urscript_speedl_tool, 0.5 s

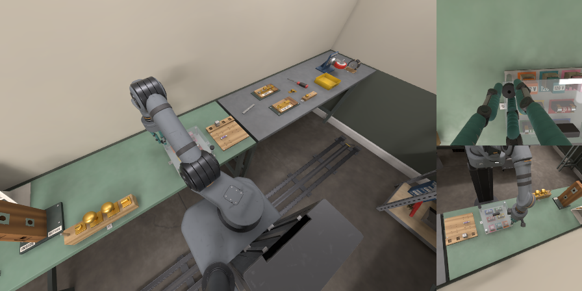R -336 747 549, 1 100 0, 28 0 96, 27. Base. Camera 840, 0 82 57, 100 0 0

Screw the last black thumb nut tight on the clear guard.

speedl(in_tool([0.000, 0.000, 0.000, 0.00, 0.00, 0.28]), a=5)
rq_move(217)
set_base([0.000, 0.000, 0.000])
